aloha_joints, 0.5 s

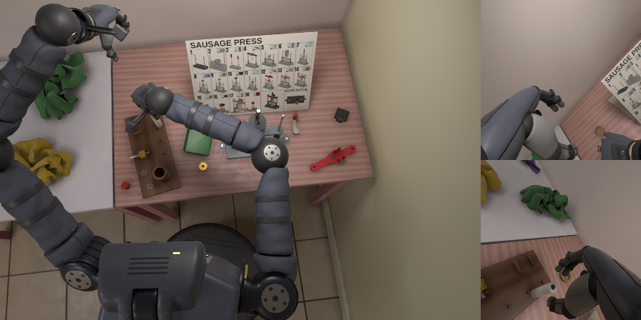R joints 96 -6 -86 70 80 -61 23, 535 217 888, 0 -1 -100, 57 82 -1, 44, tips 15 18 125, 24 76 126, 7 77 126, -10 40 66, -22 40 59. L joints 135 38 -103 73 99 -84 34, 599 239 1152, 0 0 -100, -100 0 0, 67, tips 15 -6 124, 24 -88 126, 7 -88 125, -10 -41 66, -21 -39 60. Torso joints 518. Base. Camera 150 -136 1869, 26 4 -96, 15 -99 0
[2.362, 0.660, -1.800, 1.281, 1.721, -1.470, 0.600, 0.70, 0.015, -0.006, 0.124, 0.024, -0.088, 0.126, 0.007, -0.088, 0.125, -0.010, -0.041, 0.066, -0.021, -0.039, 0.060, 1.677, -0.105, -1.501, 1.214, 1.404, -1.070, 0.408, 0.46, 0.015, 0.018, 0.125, 0.024, 0.076, 0.126, 0.007, 0.077, 0.126, -0.010, 0.040, 0.066, -0.022, 0.040, 0.059, 0.518, 0.000, 0.000, 0.000]

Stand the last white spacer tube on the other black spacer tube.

[2.362, 0.660, -1.800, 1.280, 1.721, -1.470, 0.600, 0.70, 0.016, -0.006, 0.124, 0.024, -0.087, 0.126, 0.007, -0.088, 0.125, -0.010, -0.041, 0.066, -0.021, -0.039, 0.060, 1.648, -0.101, -1.517, 1.222, 1.376, -1.047, 0.417, 0.33, 0.015, 0.023, 0.125, 0.024, 0.068, 0.126, 0.007, 0.070, 0.126, -0.010, 0.040, 0.066, -0.022, 0.040, 0.059, 0.518, 0.000, 0.000, 0.000]
